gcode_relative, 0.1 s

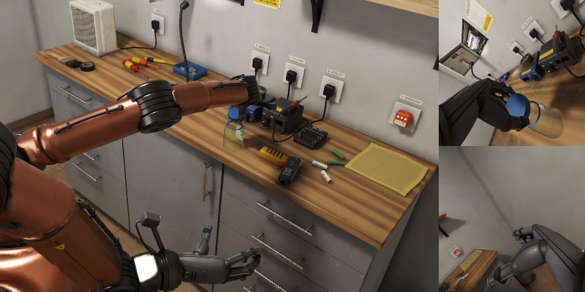R 473 -67 1111, 57 81 -16, 81 -58 -4, 81, tips 13 -10 103, 18 89 104, 3 90 105, -11 90 102. L 569 547 1017, 0 27 -96, 0 -96 -27, 47, tips 13 -9 104, 18 -68 105, 3 -70 105, -11 -64 102. Camera 373 -574 1668, 11 82 -57, 99 -8 6

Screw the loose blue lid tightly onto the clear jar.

T1 G91 G1 X0.0 Y0.1 Z0.0
T2 G91 G1 X-0.3 Y0.5 Z-3.0 A0.0 B0.0 C0.0 S31.6
T2 M100 (thumb) 0.6 -7.4 -2.1
T2 M100 (index) -0.7 4.2 -0.7
T2 M100 (middle) 0.7 2.1 0.2
T2 M100 (ring) 0.4 0.9 0.2
